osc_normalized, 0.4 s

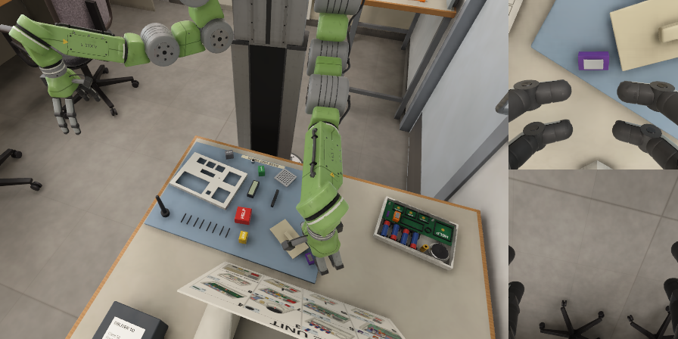R 336 -522 946, 0 0 -100, 99 11 0, 126, tips 18 -74 147, 18 74 147, -18 74 147, -18 -74 147. L 608 247 851, -8 15 -98, -89 -45 0, 33, tips 19 25 130, 18 -24 130, -18 -24 131, -18 24 131. Base. Camera 922 139 1579, -59 -12 -80, -19 98 0

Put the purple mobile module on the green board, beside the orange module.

[-0.002, 0.000, 0.001, 0.000, 0.000, 0.000, -1.00, 0.000, 0.000, 0.000, 0.000, 0.000, 0.000, 0.000, 0.000, 0.000, 0.000, 0.000, 0.000, 0.017, -0.035, -0.025, 0.007, 0.005, 0.017, 0.48, 0.000, 0.000, 0.000, 0.000, 0.000, 0.000, 0.000, 0.000, 0.000, 0.000, 0.000, 0.000, 0.000, 0.000, 0.000]
